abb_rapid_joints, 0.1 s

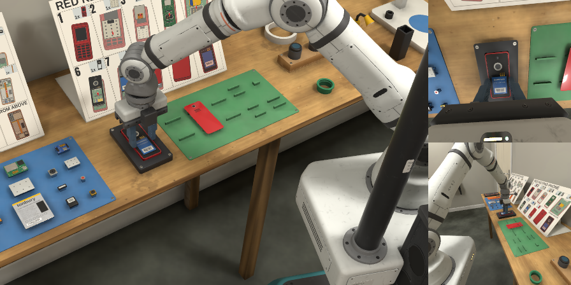R joints -64 44 88 0 49 44, 320 545 837, 0 0 -100, 36 -93 0, 40. Torso joints 442. Camera -704 681 1886, 67 -20 -72, -23 -97 6
MoveAbsJ [-64.5,43.5,87.9,0.1,49.0,43.6], vmax, fine, tool0;
g_MoveTo 40.3;
Set_torso [442.0];

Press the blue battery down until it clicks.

MoveAbsJ [-64.9,42.9,88.9,0.1,48.6,44.0], vmax, fine, tool0;
g_MoveTo 11.0;
